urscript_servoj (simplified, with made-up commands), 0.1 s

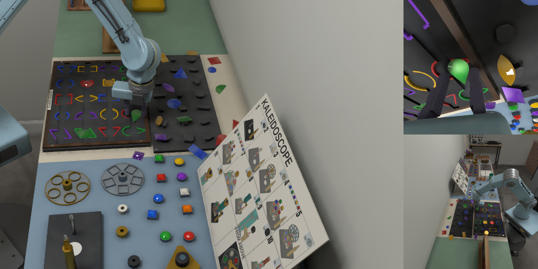R joints 9 40 -38 112 25 48 59, 439 -284 830, 0 0 -100, 62 -78 0, 35. Torso joints 443. Base. Camera -188 -1061 1672, 56 48 -68, 71 -70 8
servoj([0.1658, 0.6986, -0.6659, 1.9480, 0.4337, 0.8391, 1.0230])
rq_move(131)
set_torso([0.443])
set_base([0.000, 0.000, 0.0000])

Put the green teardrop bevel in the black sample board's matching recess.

servoj([0.1699, 0.7039, -0.6610, 1.9496, 0.4422, 0.8313, 1.0197])
